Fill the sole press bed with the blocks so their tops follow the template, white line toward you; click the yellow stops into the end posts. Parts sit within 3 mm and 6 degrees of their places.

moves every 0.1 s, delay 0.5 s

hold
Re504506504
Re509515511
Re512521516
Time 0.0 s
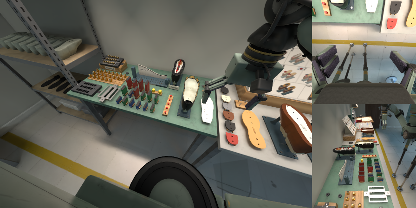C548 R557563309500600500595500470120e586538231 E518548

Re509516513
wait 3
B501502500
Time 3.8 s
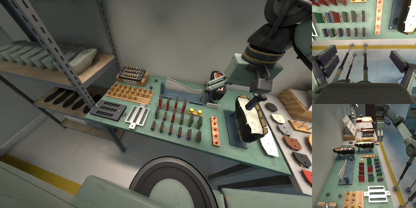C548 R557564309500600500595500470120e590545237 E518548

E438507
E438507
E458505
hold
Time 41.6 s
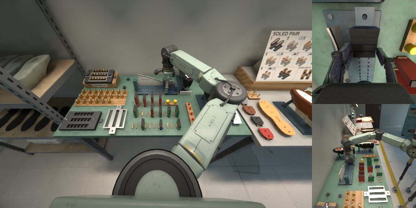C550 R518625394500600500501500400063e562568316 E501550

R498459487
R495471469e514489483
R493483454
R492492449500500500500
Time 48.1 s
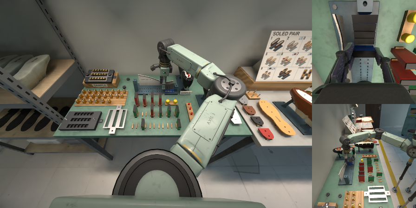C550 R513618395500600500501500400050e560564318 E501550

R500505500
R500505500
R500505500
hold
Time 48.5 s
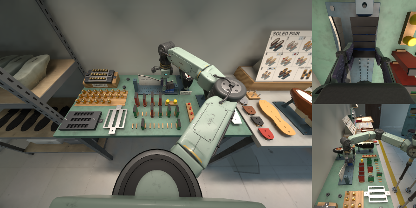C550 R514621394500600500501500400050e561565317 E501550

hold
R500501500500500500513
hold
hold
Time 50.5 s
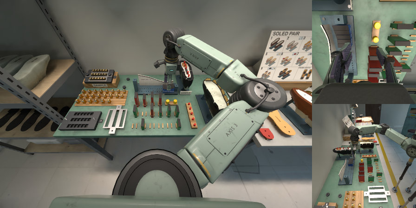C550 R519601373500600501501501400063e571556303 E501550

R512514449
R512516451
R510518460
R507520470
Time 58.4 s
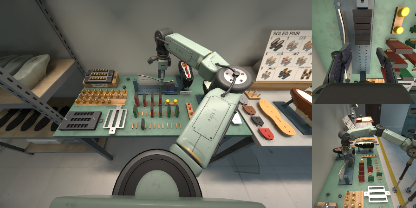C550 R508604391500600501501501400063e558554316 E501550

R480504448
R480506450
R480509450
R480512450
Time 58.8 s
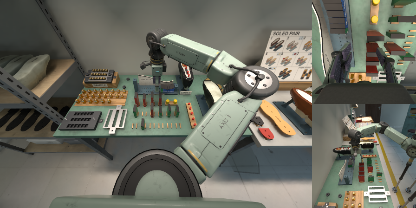C550 R500601370500600501501501400063e565549307 E501550

R481516452
R485519461
R488522470
R493519482
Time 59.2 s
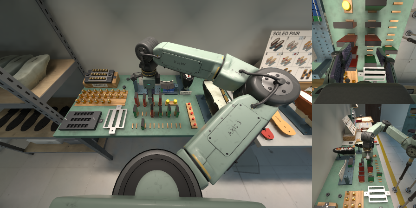C550 R492602347500600501501501400063e569547301 E501550

R497514492
R499507497
hold
R500500500
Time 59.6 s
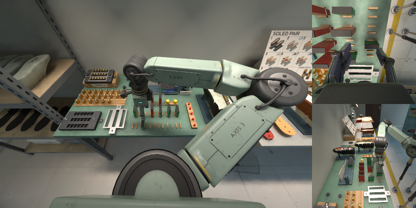C550 R484609328500600501501501400063e570546300 E501550

hold
R500502500
R500512500
R499521501500500500495
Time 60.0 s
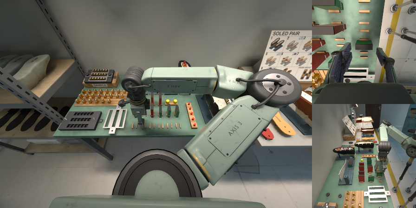C550 R482615323500600501501501400063e570548301 E501550

R499522501
R500518500
R500512500
R500505500
hold
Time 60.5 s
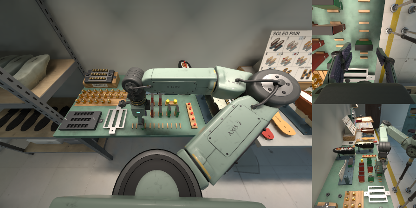C550 R482617323500600500501500400063e570549302 E501550

R500500500
R500500500500500500487
hold
hold
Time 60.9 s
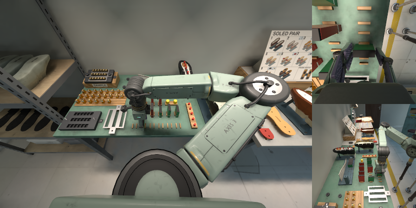C550 R482625323500600500501500400058e569552304 E501550

hold
hold
hold
R500498500
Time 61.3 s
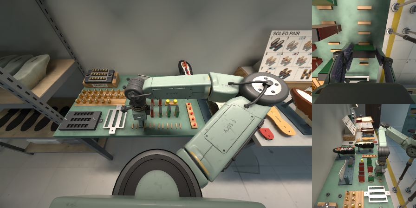C550 R482625323500600500501500400056e569552304 E501550

R500489500
R500478500
R500464501
R501455504
R505457516
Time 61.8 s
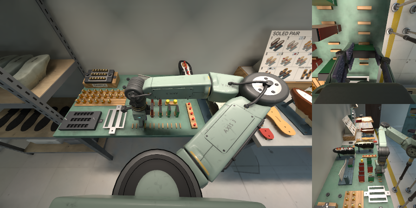C550 R482625323500600500501500400050e569552304 E501550

R510465530
R513475541
R514482546
R515488548
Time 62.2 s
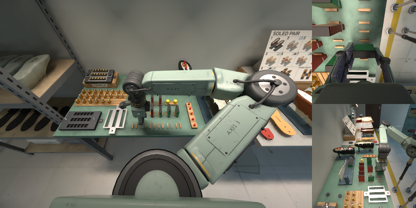C550 R482619323500600500501500400050e570548302 E501550

R515492548
R516495549
R516498550
R516501550
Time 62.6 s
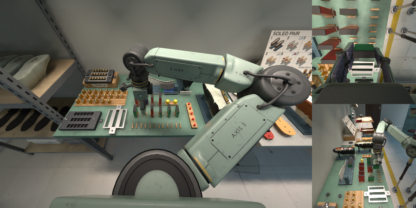C550 R485600334499600500501500400050e569544300 E501550

R515503549
R516506550
R515510548
R514517547
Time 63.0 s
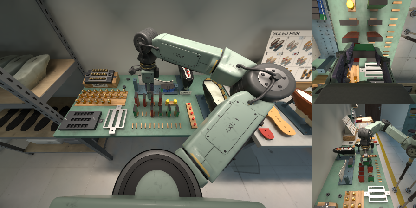C550 R492596355499600499501499400050e566546305 E501550

R513524541
R508531526
R503533512
R501527504
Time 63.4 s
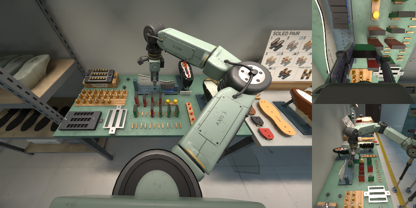C550 R499597377499600499501499400050e560549312 E501550

R500517501
R500507500
R500502499
hold
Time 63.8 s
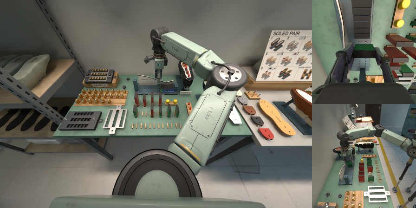C550 R504606394499600499501499400050e555555319 E501550

hold
R501503500
R502506500
R503507500
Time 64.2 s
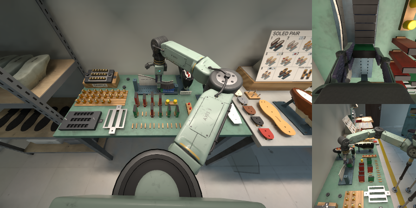C550 R504615395500600500501500400050e555559320 E501550

R502506500
R501506500
R501506499
R500506499
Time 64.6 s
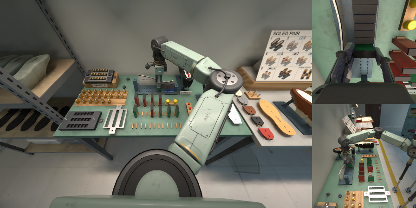C550 R505615395500600500501500400050e556559320 E501550

R500505500
R500505501
R500505500
hold
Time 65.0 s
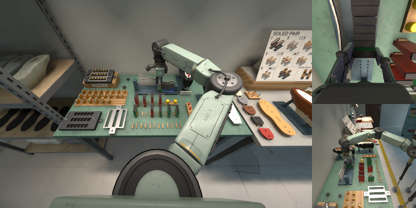C550 R505618395500600500501500400050e556561320 E501550

hold
hold
R500501500500500500513
hold
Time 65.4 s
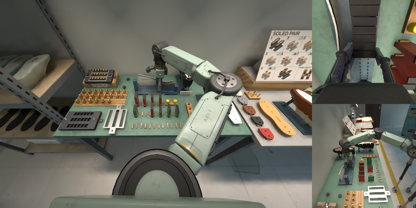C550 R505621394500600500501500400050e557562320 E501550

hold
hold
hold
hold
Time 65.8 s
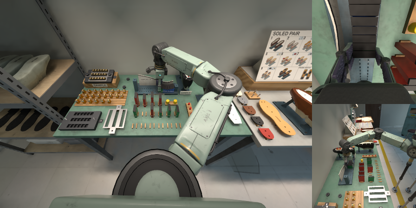C550 R505621394500600500501500400050e557562320 E501550

R500494500
R500485500
R500472500
R500460500
R500460489
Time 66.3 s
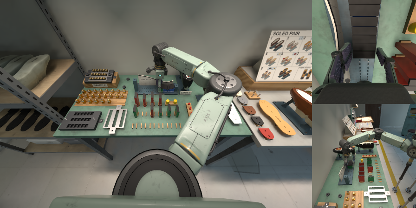C550 R505622394500600500501500400063e557562320 E501550

R500471471
R501483458
R501490453
R501493452
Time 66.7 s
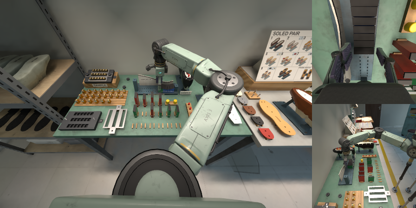C550 R506615394500600500501500400063e556559319 E501550

R501496452
R501498451
R501500451
R501504454
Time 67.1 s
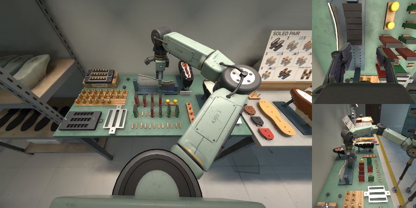C550 R506602384500600501501501400063e561552313 E501550

R501511456
R500520467
R500528485
R500528497
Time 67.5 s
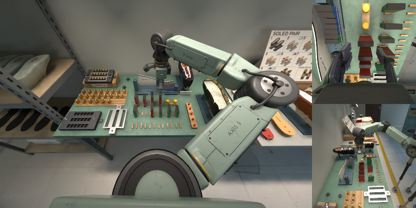C550 R506600362500600501501501400063e571549300 E501550

R500520500
R500511499
hold
R500501500
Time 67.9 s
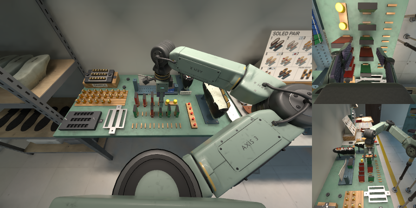C550 R507604345500600501501501400063e578550289 E501550

hold
hold
R500511500
R500521500500500500495
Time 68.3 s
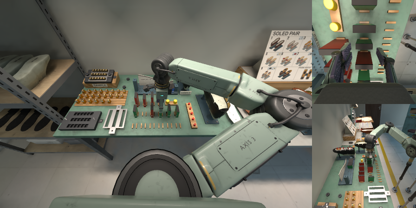C550 R507613343500600500501500400063e579554290 E501550

R500524501
R500519501
R500512500
R500505499
hold
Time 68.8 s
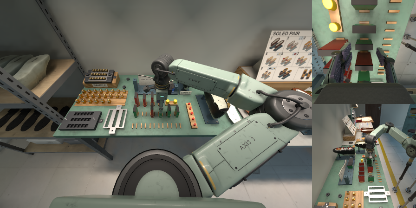C550 R507615344500600500501500400063e579555290 E501550

R500500500
R500500500500500500487
hold
R500500500
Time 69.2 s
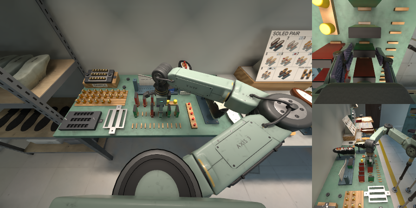C550 R507623344500600500501500400058e580559291 E501550

hold
R500498500
R500490500
R500479500
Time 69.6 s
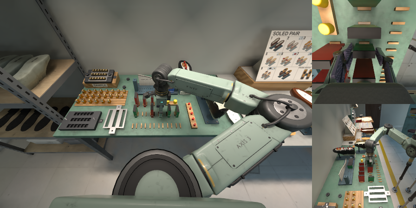C550 R507624344500600500501500400057e580559291 E501550

R500465500
R500455502
R499454509
R497457517
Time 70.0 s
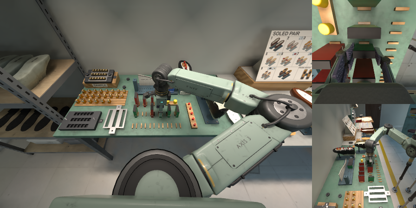C550 R507624343500600500501500400050e580559291 E501550

R496466530
R495475540
R495484545
R494489548
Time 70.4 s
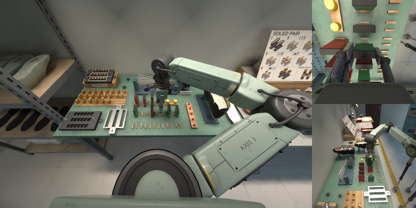C550 R507610344500600500501500400050e579552289 E501550

R495495548
R495500549
R495507548
R495514545
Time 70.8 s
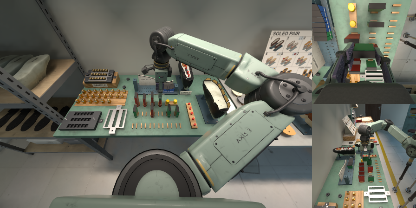C550 R505594356500600499501499400050e572546297 E501550

R495525538
R497534528
R499537515
R500535505
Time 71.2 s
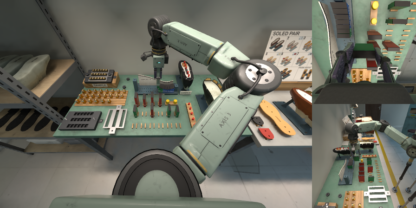C550 R502591377500600499501499400050e561546310 E501550

R500527500
R500516500
hold
R500502499
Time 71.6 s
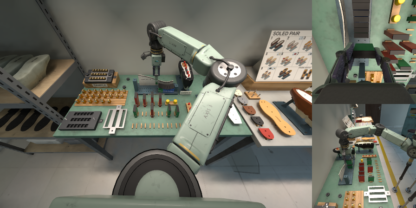C550 R500601393500600499501499400050e552552320 E501550

hold
R500500500
hold
R502503500
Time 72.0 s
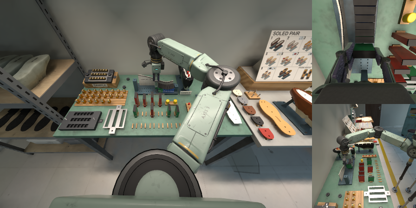C550 R500612395500600500501500400050e553557321 E501550

R503506500
R503507500
R502506500
R502506499
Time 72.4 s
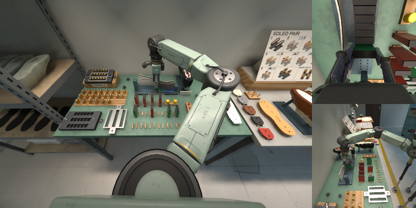C550 R500613394500600500501500400050e553557321 E501550

R501506499
R500506500
R500506500
R500505500
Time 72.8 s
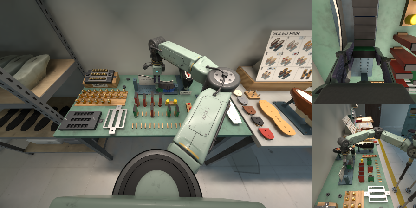C550 R501616395500600500501500400050e554558321 E501550

R500504500
R500502500
hold
hold
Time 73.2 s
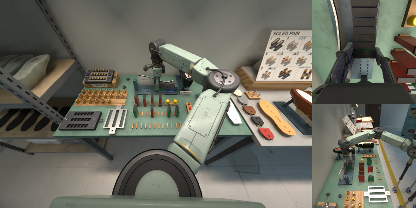C550 R502618394500600500501500400050e554560321 E501550

R500501500500500500513
hold
hold
hold
hold
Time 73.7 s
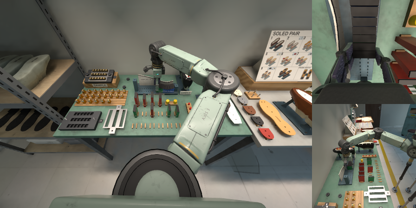C550 R502620394500600500501500400050e555561321 E501550

hold
R500494500
R500484500
R500472500
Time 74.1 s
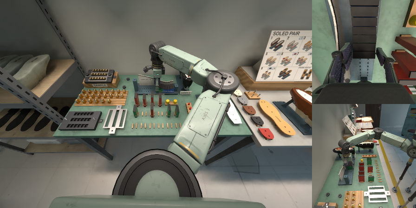C550 R502620394500600500501500400063e555561321 E501550

R500460500
R505460491
R514469476
R522482465
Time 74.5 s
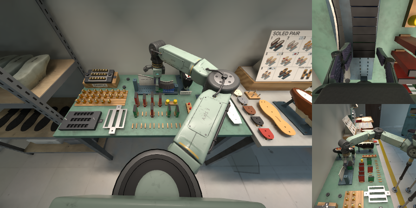C550 R502618394500600500501500400063e555560321 E501550

R524491460
R524499459
R525503457
R525505457
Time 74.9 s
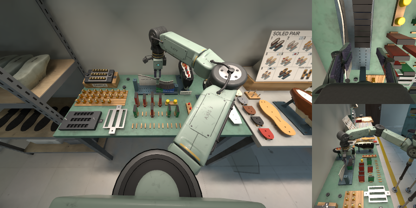C550 R503603392500600500501500400063e554553319 E501550

R525508457
R525510458
R524513458
R522516462
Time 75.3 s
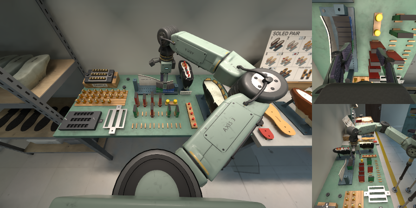C550 R514599374500600501501501400063e567549305 E501550

R517518470
R512517480
R507515489
R502509496
